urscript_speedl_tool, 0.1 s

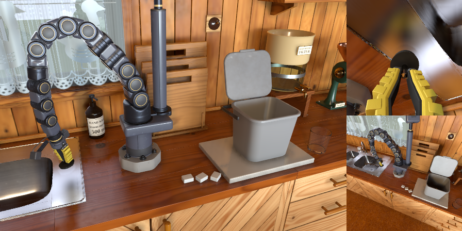R -382 564 829, 10 97 21, -89 -1 46, 4. Camera 1544, 0 43 90, 100 0 0

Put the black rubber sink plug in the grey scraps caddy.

speedl(in_tool([-0.010, -0.087, -0.080, 0.07, -0.05, -0.24]), a=5)
rq_move(255)
